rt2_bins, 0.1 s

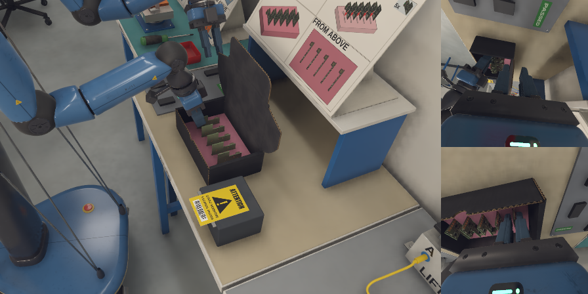R 519 -66 59, 29 7 -95, -25 97 -1, 12. L 579 89 171, 16 -55 -82, 96 26 1, 24. Base. Camera 424 -867 794, 14 68 -72, 99 -15 4

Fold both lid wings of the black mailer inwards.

0 128 127 132 128 128 129 223 128 128 128 128 128 128 190 128 128 128
